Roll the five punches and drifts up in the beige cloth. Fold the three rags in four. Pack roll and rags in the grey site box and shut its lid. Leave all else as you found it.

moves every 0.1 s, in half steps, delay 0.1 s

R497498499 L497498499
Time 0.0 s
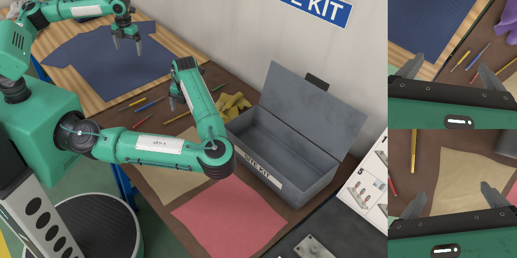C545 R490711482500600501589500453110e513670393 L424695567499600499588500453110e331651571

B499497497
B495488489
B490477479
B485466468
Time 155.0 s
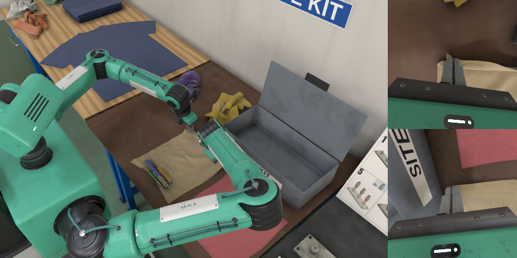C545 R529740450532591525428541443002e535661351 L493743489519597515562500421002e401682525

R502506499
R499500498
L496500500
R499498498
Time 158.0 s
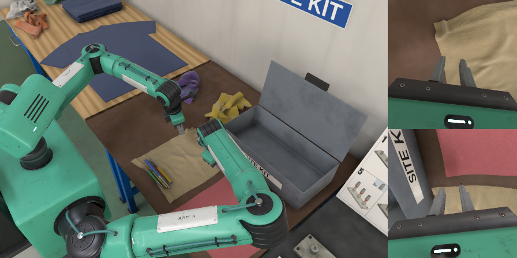C545 R523730434522596517430528434028e535656338 L482733479514598511529506405028e398676526

R478494459491496506500e499494477 L469494460501534508500
R478496459494494507500e498492473 L469496459500534506500
R478496459494494507500e499496470 L469496459500534506500
R477496458494496507500e499504475 L469496459500534506500
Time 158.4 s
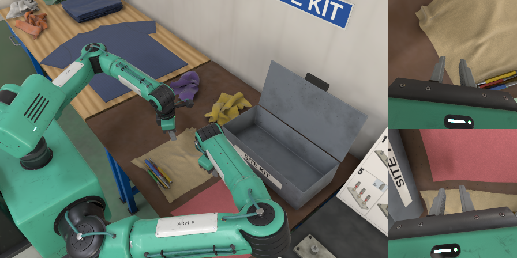C545 R518729425516598513432521430028e534655332 L475732470511599508502508400028e398675526

R478496459493496505500 L471498460500534506500
R478496461495496504500 L473498459500532506500
R478496461496496506500 L473498459498530507500e511494496
R476498462494496507500 L474500461498528505500
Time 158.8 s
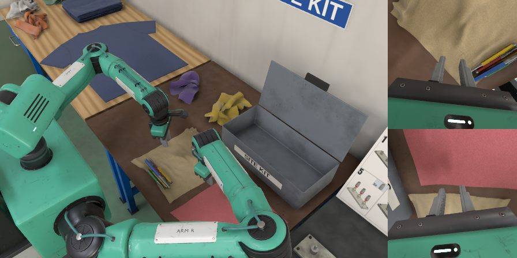C545 R513729416512599510434515427028e534656325 L469732461508599506476508403028e400675525

R476500460493496505500 L475502458500528504500
R473500459495496504500 L473506455500530504500
R472500455496496506500 L473508448500532504500
R471500453494496507500 L474510446498532505500
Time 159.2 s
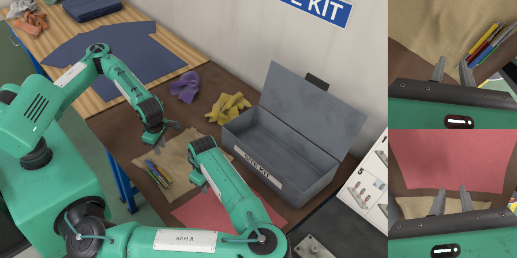C545 R508729407507600506435510424028e533657318 L463733451506600504455506411028e403674524

R471500453493496505500e494500474 L475514443498532505500
R470500456495496504500e493500472 L476514445498530505500
R471500460496496506500e493506472 L478514449498528505500
R474500461496496506500 L481514452499526503500
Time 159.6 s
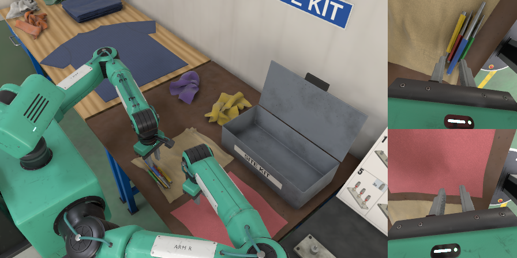C545 R501730397503600503438504422028e532657311 L458736439502600501435503424028e411676520

R478500466495496504500 L483512457499524503500
R481500473 L486510465499520503503
R484500482499498503500 L489508477498512501500
R489500489499498503500 L492504486498508501500
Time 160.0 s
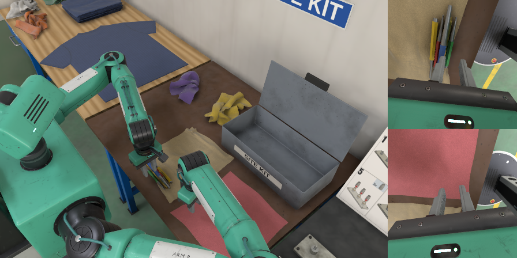C545 R497730390500600501439501420028e530659305 L455739430501600500423501436031e417678516

L495500493
R497498499
R497498499
hold
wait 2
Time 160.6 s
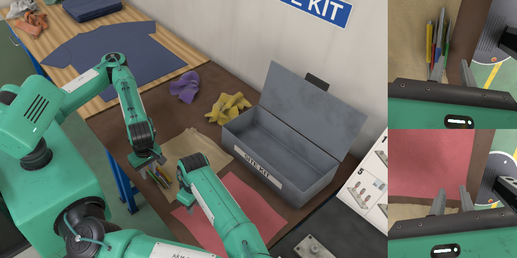C545 R497730389499600500440500420028e530660304 L455739429500600500421500438031e419679515

hold
hold
R496498501 L496500501
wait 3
L497500499
L496504500
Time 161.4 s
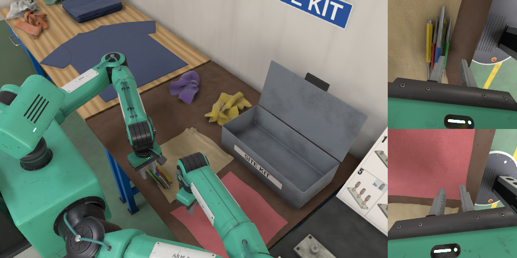C545 R496730390499600500440500420028e530660304 L454739429500600500421500438031e418679515

L496510500
L495512498
L494512496
L495512498
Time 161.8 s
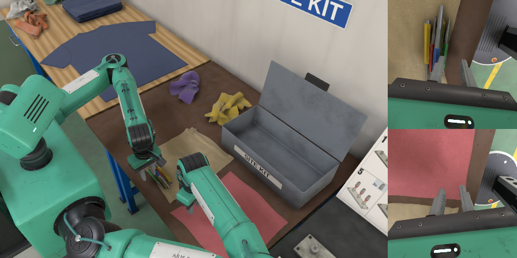C545 R496730390499600500440500420028e530660304 L454742429500600500421500438031e419681515

L495510498
L496506500
L497502499
hold
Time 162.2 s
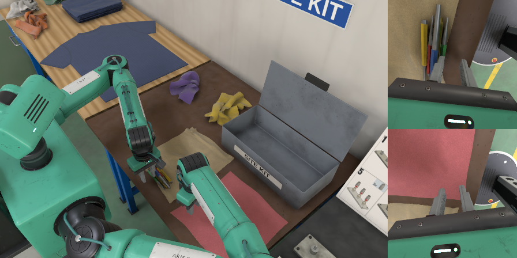C545 R496730390499600500440500420028e530660304 L453744428500600500421500438031e419682515

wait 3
L498500501
L498502501
hold
L498502501
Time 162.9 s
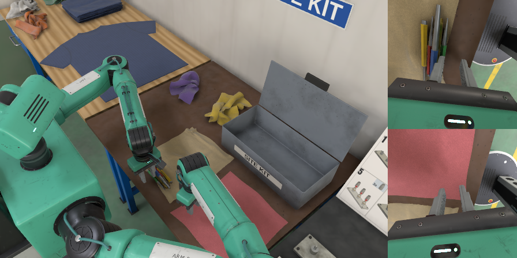C545 R496730389499600500440500420028e530660304 L453744428500600500421500438031e419682515

L498504501
L497506499
L497504499
L498504501
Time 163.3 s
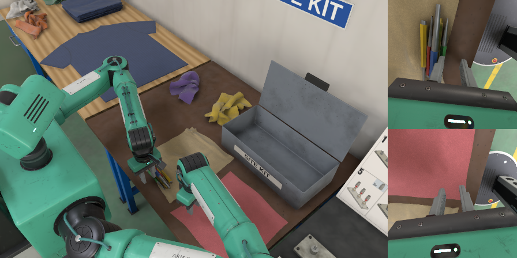C545 R496730390499600500440500420028e530660304 L453745428500600500421500438031e419683515

hold
L498498501
hold
hold
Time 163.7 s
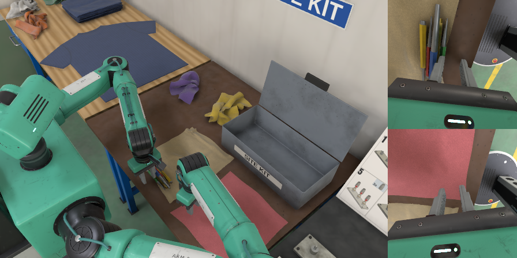C545 R496730389499600500440500420028e530660304 L453745428500600500421500438031e419683515

hold
hold
hold
L495500498
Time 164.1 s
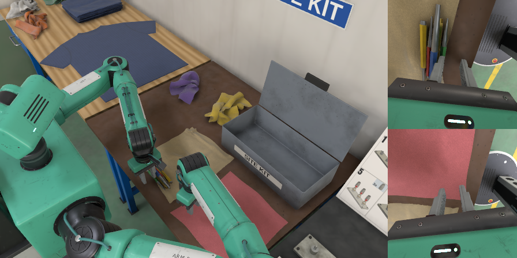C545 R496730390499600500440500420028e530660304 L454745428500600500421500438031e419683515

L492500497
L492500497
L491500495
L490500495
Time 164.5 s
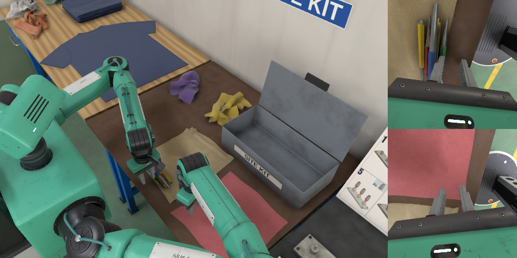C545 R496730389499600500440500420028e530660304 L453746428500600500421500438031e419683515

L490502495
L491502495
L491502493
L491502493
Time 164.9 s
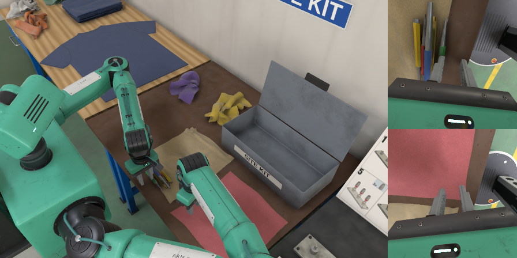C545 R496730389499600500440500420028e530660304 L451745427501600500421500438031e420684514

L491502495
L492502497
L494500496
hold
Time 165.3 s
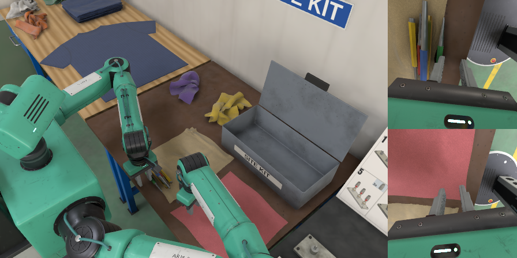C545 R496730389499600500440500420028e530660304 L450746426500600500421500438031e420684514

hold
hold
hold
L498496501
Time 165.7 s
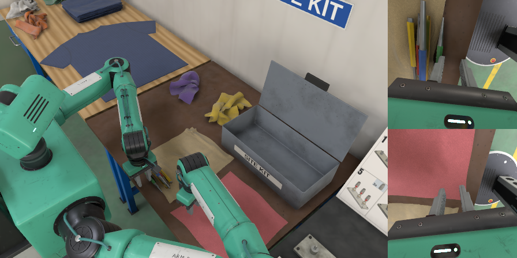C545 R496730390499600500440500420028e530660304 L450746425500600500421500438031e421684514

L499490503500502500497
L501488504
L501490504500500500497
L507494508
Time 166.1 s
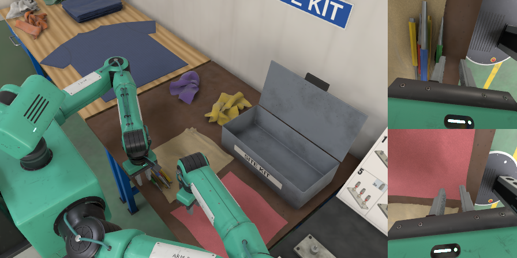C545 R496730390499600500440500420028e530660304 L450744426500600500421500439028e420683514

L511496513
L514498514
L511500513
L507504506
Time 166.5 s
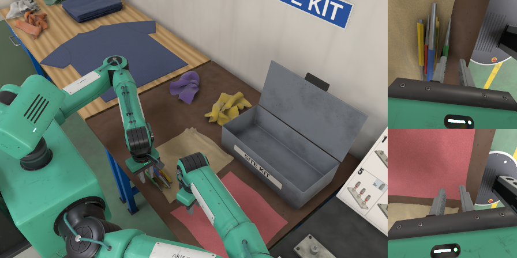C545 R496730390499600500440500420028e530660304 L453744428500600500421500439025e419683515

L501506502500500500497
L498510501
L498514501
L498512501
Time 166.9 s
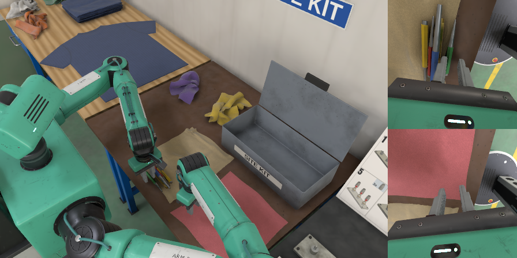C545 R496730389499600500440500420028e530660304 L454745429500600500421500439022e419684515

L497512499
L497514499
hold
hold
